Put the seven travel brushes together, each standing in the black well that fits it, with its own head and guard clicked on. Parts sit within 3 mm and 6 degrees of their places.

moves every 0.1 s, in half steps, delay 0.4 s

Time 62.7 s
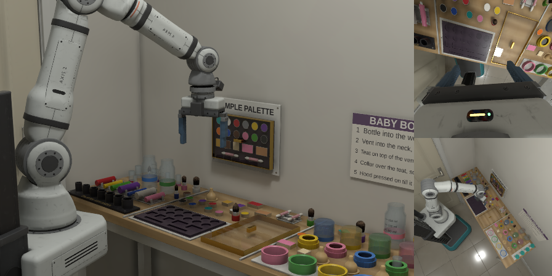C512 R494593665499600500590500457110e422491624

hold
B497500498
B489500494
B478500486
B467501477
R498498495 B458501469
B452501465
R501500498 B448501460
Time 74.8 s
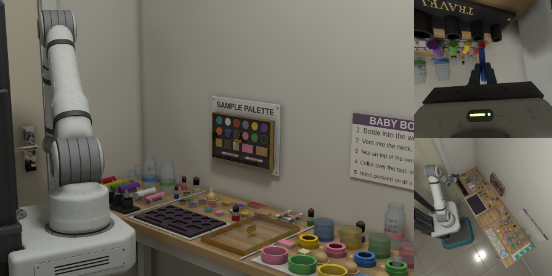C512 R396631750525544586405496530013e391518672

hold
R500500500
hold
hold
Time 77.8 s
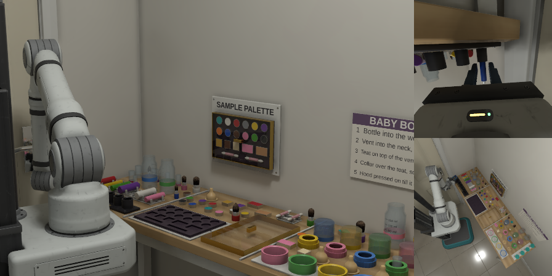C512 R390640750523526594403500524026e383532681

R549502497448512529500
R552504505443514531500
R549504510446516530500
R531504510458510523500
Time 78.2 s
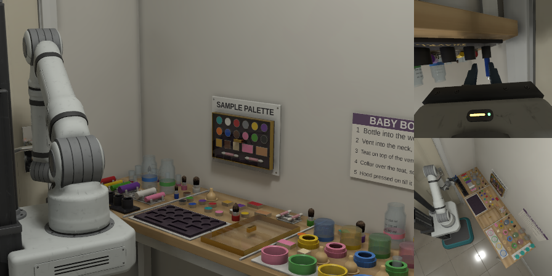C512 R393639744524541588404496528026e385526676

R517502507473506517500
R512502504480504512500
R512502504482504508500
R512502507482504508500
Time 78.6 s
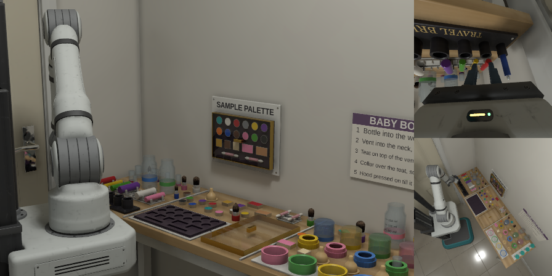C512 R403640746519576562409490541026e403512669

R512502507482504508500
R513502505484504509500
R511502506484504509500
R511500506485504508500
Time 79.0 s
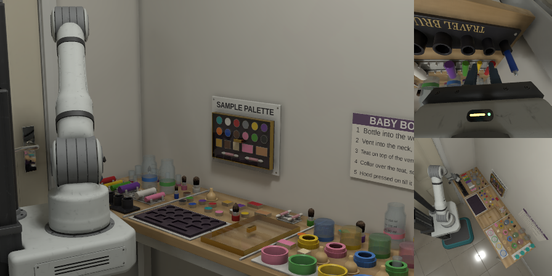C512 R405640747515584552411489544026e406511669

R508502506485504508500
R508502506485504508500
R508502506484504509500
R509500505484504509500
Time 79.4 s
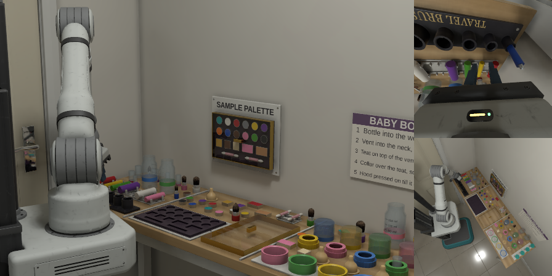C512 R408640748511590541413489549026e409511670

R509500505484504509500
R516504513474506515500
R522506523457510525500
R526506532446514533500
